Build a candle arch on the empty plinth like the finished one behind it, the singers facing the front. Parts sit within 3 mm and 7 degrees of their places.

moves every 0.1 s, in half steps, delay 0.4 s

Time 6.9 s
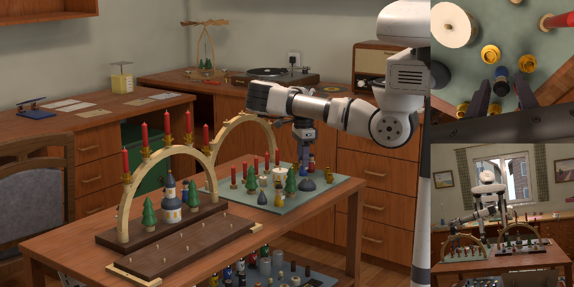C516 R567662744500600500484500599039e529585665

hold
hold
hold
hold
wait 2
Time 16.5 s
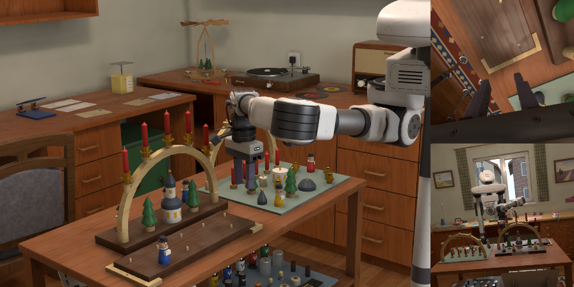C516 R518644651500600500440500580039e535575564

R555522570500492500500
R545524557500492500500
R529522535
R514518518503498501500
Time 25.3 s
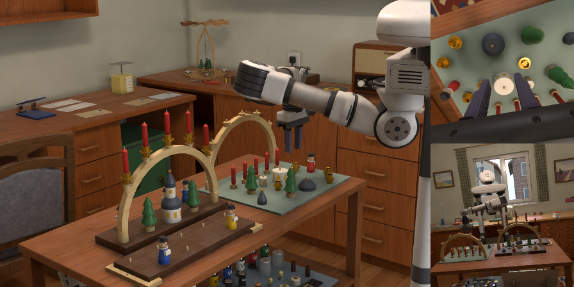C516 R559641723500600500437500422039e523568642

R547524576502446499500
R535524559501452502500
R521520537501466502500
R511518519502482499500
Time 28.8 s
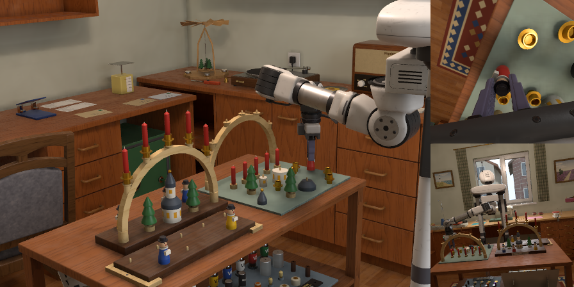C516 R574657752500600500496500400023e536574672

R443466411497542499500
R442474410498540501500
R442478408498538501500
R442482408499536498500
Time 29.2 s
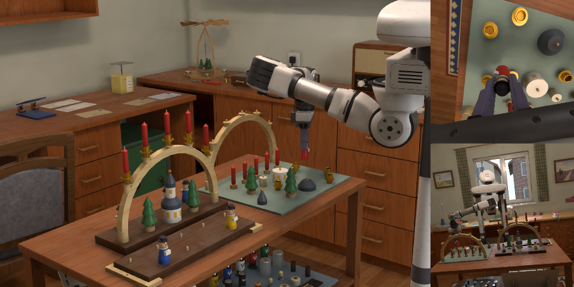C516 R564644737500600501467501405023e527567654

R440484409499536498500
R440488409498534501500
R439490407498534501500
R441492406499534498500
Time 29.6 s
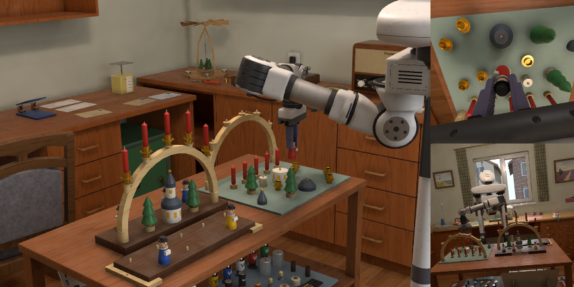C516 R552638717500600500441500419023e521565631

R441492406499534498500
R439494407498534501500
R440496409498534501500
R442498408500534500500
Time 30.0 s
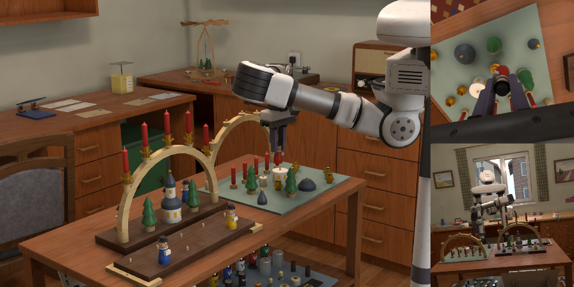C516 R539635696500600500422500438023e520566606

R441500406500532500500
R441500406500532500500
R439502407499534498500
R439504407497534499500
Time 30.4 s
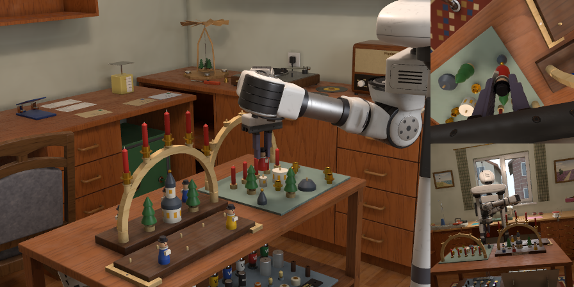C516 R526634676500600500409500459023e525569584

R442506408498534501500
R442508408500536500500
R442508408500536500500
R442510408500536500500
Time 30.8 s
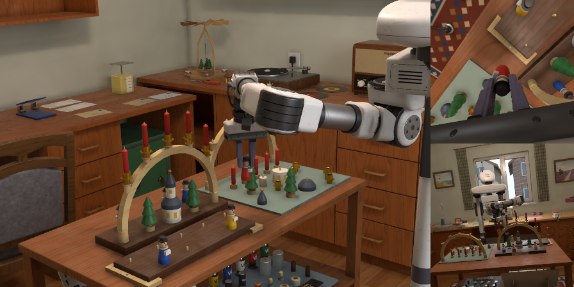C516 R514634658500600501402500480023e532573570

R441512406500538500500
R442516408500540500500
R440520410500540500500
R440524410498544501500
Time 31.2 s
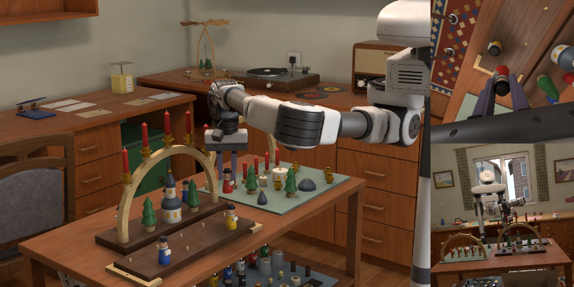C516 R500636635500600500400500510023e543579554

R444530413498548501500
R453534424501548502500
R464536444501544502500
R476534467498528501500
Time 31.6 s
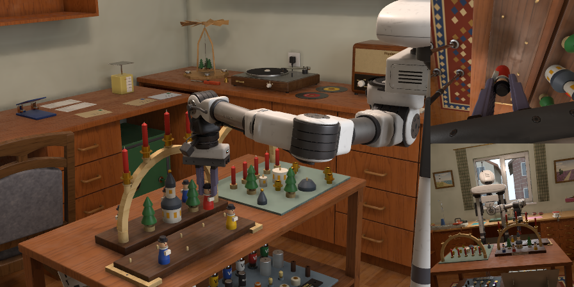C516 R487640615500600501408500539023e548584548

R489526485500512500500
R498514495
hold
hold
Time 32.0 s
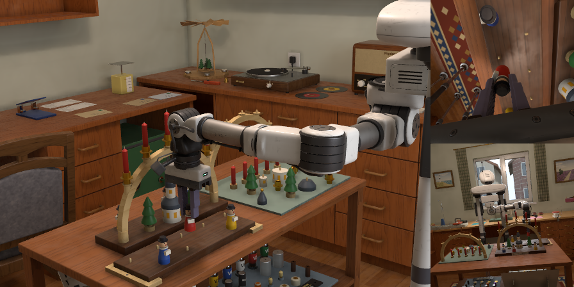C516 R478647600500600500426500567023e550588547

hold
hold
R500510500
R501522497
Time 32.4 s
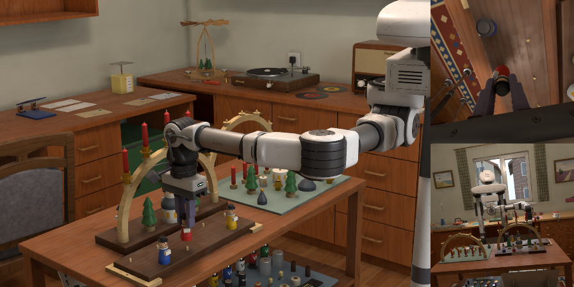C516 R477650598500600500428500569023e550590546

R501528497
R499526498
R500522500
R500516500
R500508500
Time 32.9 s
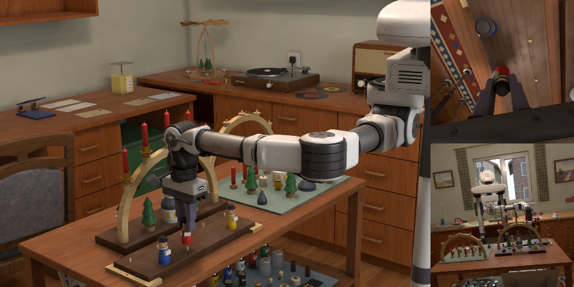C516 R477654598500600500427500569023e550591546

hold
hold
R500500500500500500516
hold
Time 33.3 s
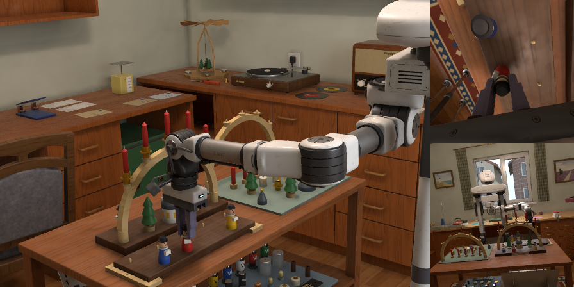C516 R477658598500600500428500569023e550593546

hold
hold
hold
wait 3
R500500500500500500461
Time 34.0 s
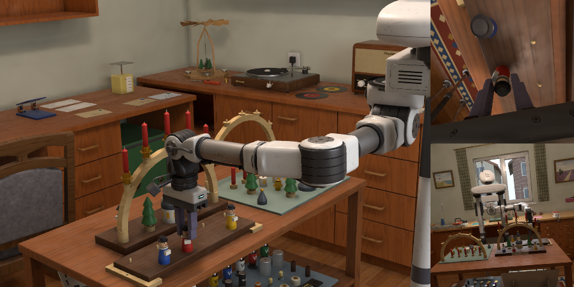C516 R477658598500600500428500569039e550593546

hold
hold
hold
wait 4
R500500500500492500500
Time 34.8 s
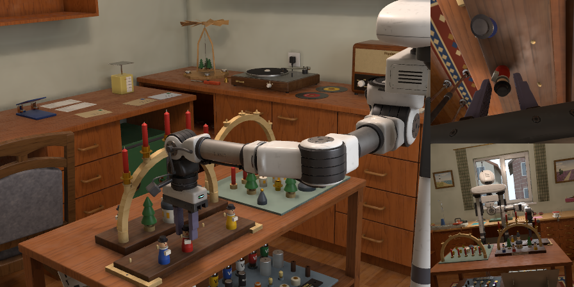C516 R477658598500600500428500569024e550593546

R500500500500478500500
R500500500498468501500e499504498
R500500500498464501500
R498500501500466500500
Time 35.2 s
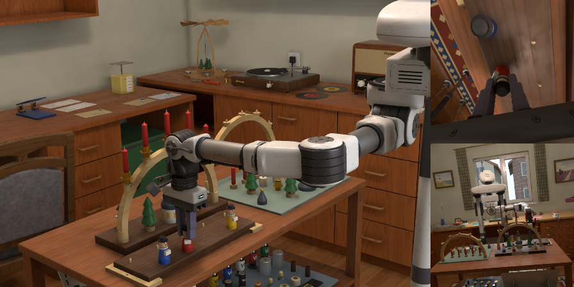C516 R477658598500600500426500567023e550593546

R498500501500466500500
R500500500500466500500
R500500500500466500500
R500500500500466500500
